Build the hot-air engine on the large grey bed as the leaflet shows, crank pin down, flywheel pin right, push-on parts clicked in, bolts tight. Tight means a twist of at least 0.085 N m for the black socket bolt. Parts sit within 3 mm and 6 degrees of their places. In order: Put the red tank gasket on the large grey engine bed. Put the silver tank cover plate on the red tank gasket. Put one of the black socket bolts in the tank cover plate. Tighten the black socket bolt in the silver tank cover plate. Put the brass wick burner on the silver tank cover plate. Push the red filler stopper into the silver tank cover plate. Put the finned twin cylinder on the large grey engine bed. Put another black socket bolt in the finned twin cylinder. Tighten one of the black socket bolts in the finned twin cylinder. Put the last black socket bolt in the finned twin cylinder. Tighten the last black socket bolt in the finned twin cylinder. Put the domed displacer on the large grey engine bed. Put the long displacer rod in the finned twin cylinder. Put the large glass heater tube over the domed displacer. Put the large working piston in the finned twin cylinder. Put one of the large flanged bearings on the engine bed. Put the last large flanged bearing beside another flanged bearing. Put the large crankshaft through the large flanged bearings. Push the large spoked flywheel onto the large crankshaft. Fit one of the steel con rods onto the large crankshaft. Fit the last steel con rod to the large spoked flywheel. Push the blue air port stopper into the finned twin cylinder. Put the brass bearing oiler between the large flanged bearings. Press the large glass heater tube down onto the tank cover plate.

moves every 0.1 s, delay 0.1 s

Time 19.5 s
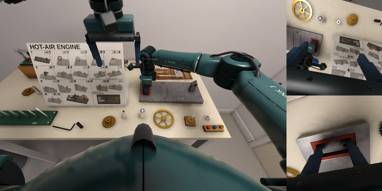C550 R510619355498600499503501600055e570551312 L486554325500600501400500499110e416510299 E500550

R500501500500500500497
R500501500500500500497
R500501499500500500497
hold
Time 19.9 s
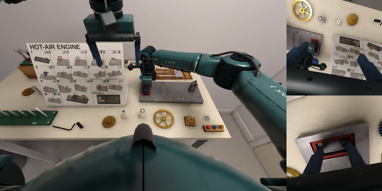C550 R510619355498600500503500600047e570551312 L486554325500600501400500499110e416510299 E500550

hold
hold
R500489500
R501478500499499500500
R505471502500497500500
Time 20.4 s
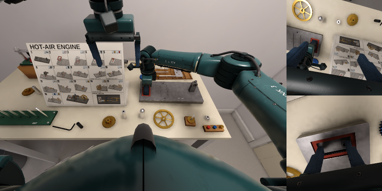C550 R510617355498600500503500600047e570550312 L486554325500600501400500499110e416510299 E500550

R512471504500494500500
R530474511500489500500
R545480516500486500497
R554487518500486500500
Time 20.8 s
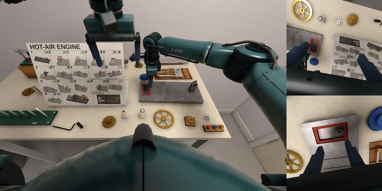C550 R517605358498600500493500600047e576544312 L486554325500600501400500499110e416510299 E500550

R557493519500486499497
R558498520500486499500
R557503520500486500497
R554509519500486500500
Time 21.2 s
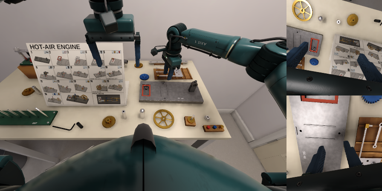C550 R541601366499600500471500596041e589542308 L486554325500600501400500499110e416510299 E500550

R548512517500487499497
R535513512501488499500
R522513507501490499500
R511508503
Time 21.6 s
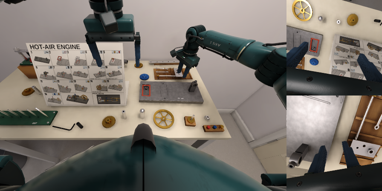C550 R562606373499600500453500588035e594544306 L486554325500600501400500499110e416510299 E500550

R503502501500499500500
R500500501
hold
R500500500
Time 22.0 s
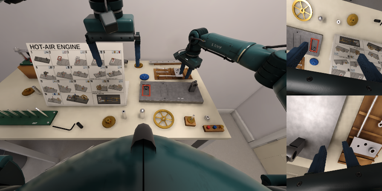C550 R565608374499600500449499586035e594545306 L486554325500600501400500499110e416510299 E500550

B502500500
B510500500
B524500499
B539499499
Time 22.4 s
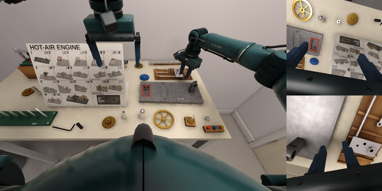C550 R565608375499600500449499586035e594545307 L486554325500600501400500499110e416510300 E500550

B548499499
B549500498
B543500498
B531500499
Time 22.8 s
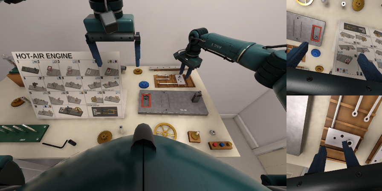C551 R565608374499600500449500586035e594545306 L486554325500600501400500499110e416510298 E500550

B514500500
hold
hold
hold
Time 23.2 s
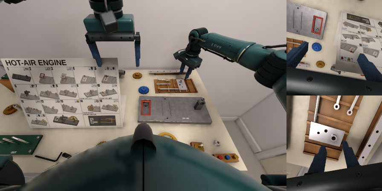C550 R565608374499600500449500586035e594545306 L486554325500600500400500499110e416510299 E500550

hold
hold
hold
hold
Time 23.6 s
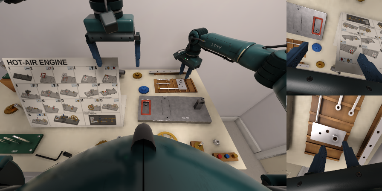C550 R565608374499600500449500586035e594545306 L486554325500600501400500499110e416510299 E500550

hold
R498510500
R496520501500499500500
R496521501
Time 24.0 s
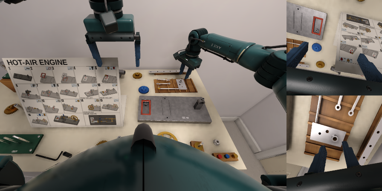C550 R564609375499600500449499586035e594546306 L486554325500600501400500499110e416510299 E500550

R497517501
R499515500
R500514500
R500508500
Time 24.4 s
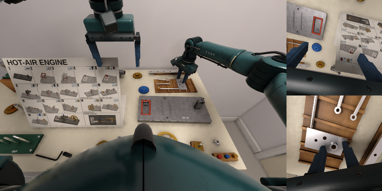C550 R563618375499600500448500586035e592550307 L486554325500600501400500499110e416510299 E500550

hold
hold
hold
R500500500500500500465
hold
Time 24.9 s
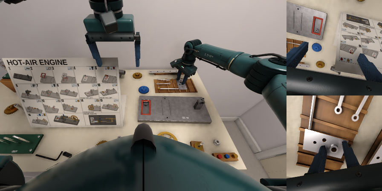C550 R563620375499600500448500586035e591551307 L486554325500600501400500499110e416510299 E500550

hold
hold
hold
hold
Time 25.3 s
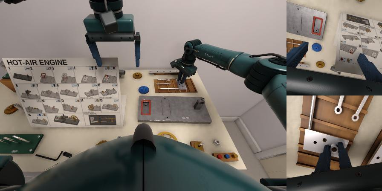C550 R563620375499600500448500586017e591551307 L486554325500600501400500499110e416510299 E500550

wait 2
R500491500 L493496500
R500483500500499500500 L485491500
R499480499500496500500 L477485500
R498483497500492500500 L471482500
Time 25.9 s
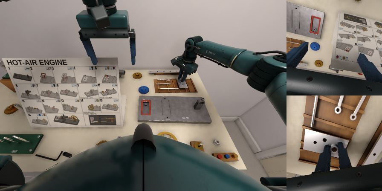C550 R563615375499600500447499585017e592549307 L481551325500600501400500499110e413510298 E500550

R495487495500485500500 L470481500
R492490493500478500500 L472482500
R488491489500472500500 L478487500
R485491485500468501500 L485491500
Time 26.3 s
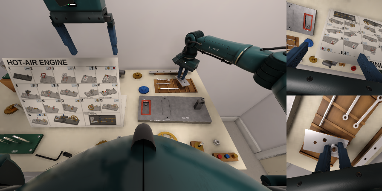C550 R560610372499600500426499567017e594546306 L469543325500600501400500499110e405510292 E500550

R482491482500465501500 L493495500
R479491479501464501500
R476493477501464500500 L500500500
R474495476500464500500
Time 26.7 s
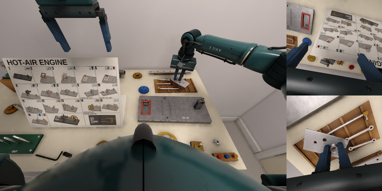C550 R552606363498600501402497520017e598544304 L466541325500600501400500499110e403509290 E500550

R473496474500464500500
R473496473501464501500
R472498473501465501500
R471499473501465500500
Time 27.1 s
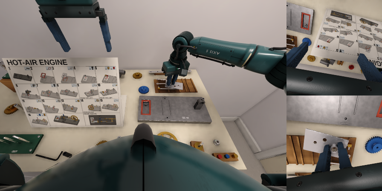C550 R540604352497600502407497464017e599543304 L466541325500600500400500499110e403509290 E500550

R471501473501464500500
R472502473501464500500
R472503472501464500500e490497505
R473503474502464500500
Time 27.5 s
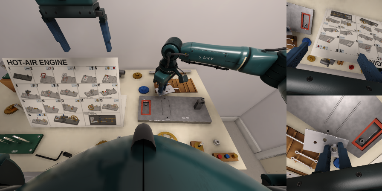C550 R527604339496600502440499420017e596544305 L466541325500600500400500499110e403509290 E500550

R474504476502465500500
R477506478502465499500
R478507479502464499500
R481507482501465500500
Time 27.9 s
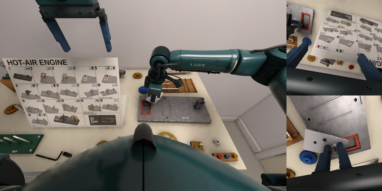C550 R516606329495600503491503400017e591544307 L466541325500600501400500499110e403509290 E500550

R485508485501468500500
R488508489502472500500
R492507493502478500500
R495506495501484499500
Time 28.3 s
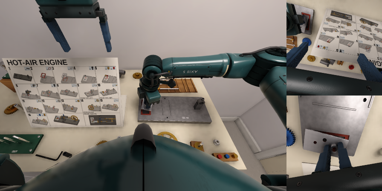C550 R509610322494600503537505407017e586545309 L466541325500600501400500499110e403510290 E500550

R497509497500491500500
R499511500500497500500
R501508500
hold
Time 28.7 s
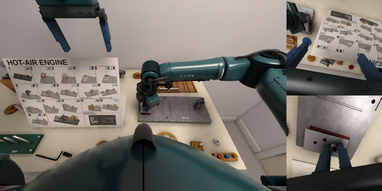C550 R508614321494600503548506412017e585547309 L466541325500600501400500499110e403509290 E500550

R500500500
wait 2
R502501500
R504503500499501500500
R504505499
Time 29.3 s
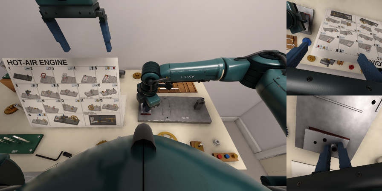C550 R509615321494600503548506412017e585548309 L466541325500600501400500499110e403510290 E500550

R502505500
R501502499
R502500497
R502501498500500499500
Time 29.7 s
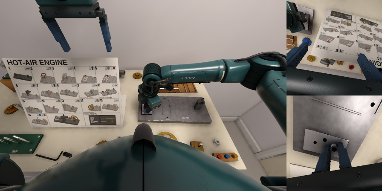C550 R510616321494600502547505412017e586548309 L466541325500600501400500499110e403509290 E500550

R501501499499500497500
R500502500498500497500
R499502500498500497500
R499502501
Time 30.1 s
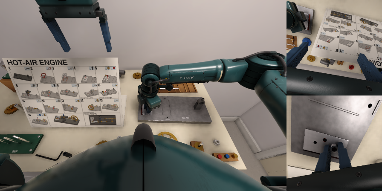C550 R510616320498600500547501412017e585548309 L466541325500600501400500499110e403510290 E500550

R499503501499500498500
hold
R500503501
hold
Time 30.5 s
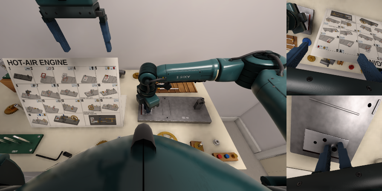C550 R510617321500600499547499412017e583548310 L466541325500600501400500499110e403510290 E500550

hold
R500500501501500502500
R499497502502500504500
R499494502503500504500
R499493501503500504500
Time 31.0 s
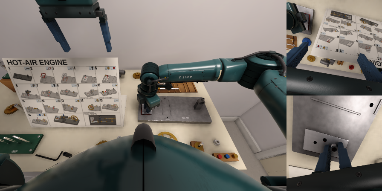C550 R510616321497600501547502412017e584548309 L466542325500600500400500499110e403509290 E500550

R499495500
R500498500
hold
hold
R498502500499500501500
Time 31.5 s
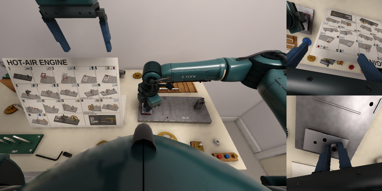C550 R510614321494600503547505412017e586548309 L466541325500600501400500499110e403509290 E500550

R496504500
R496505500
R498504500
R501502499500500501500
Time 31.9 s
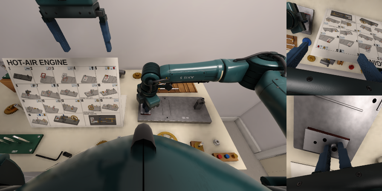C550 R508616321493600502547505412017e585549309 L466541325500600501400500499110e403509290 E500550

R503501497
R502501498499500499500
R500501499498500497500
R500501500498500496500
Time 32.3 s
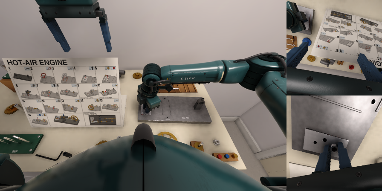C550 R509616321493600501547504412017e586549309 L466541325500600501400500499110e403509290 E500550

R500502500498500497500
R500502500499500497500 L500500500
R500502500499500498500
hold
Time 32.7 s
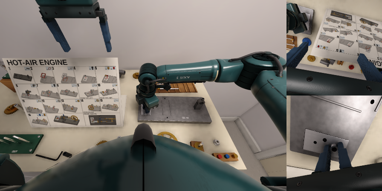C550 R509617321498600499547499412017e583549310 L466541325500600501400500499110e403510290 E500550

R500501500
hold
hold
R500500500500500500511
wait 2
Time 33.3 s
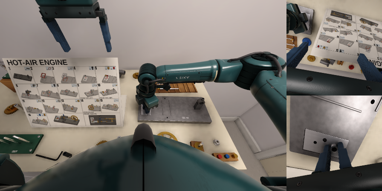C550 R509617321499600498547499412020e582549310 L466542325500600501400500499110e403510290 E500550

hold
hold
hold
R500490500
R500480500
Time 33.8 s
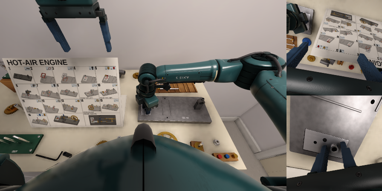C550 R509617321499600498547499412028e582549310 L466542325500600501400500499110e403510290 E500550

R499474500
R500470500
R500462500
R500456500
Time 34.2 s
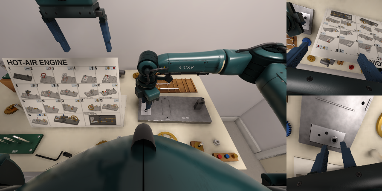C550 R509604321498600498547499412028e583544310 L466542325500600501400500499110e403510290 E500550

R500454500
R500457500e499475499
R500467500
R500477500
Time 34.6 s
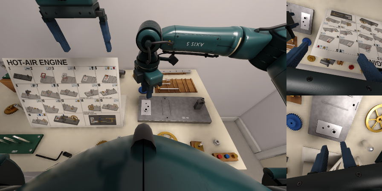C550 R509585321498600499547499412028e583533310 L466541325500600501400500499110e403510290 E500550

R500489499
hold
hold
hold
R500499501 L500498500e500495498
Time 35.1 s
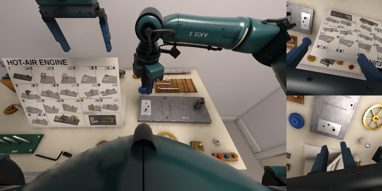C550 R509581321499600498547499412028e583530310 L466541325500600501400500499110e403509290 E500550

R500493501e500492500 L500493500e500490498
R500485500e500485500 L500485500e500485500
R500479499e500480500 L500479500e500480500
R500475499e500477500 L500475500e501477500
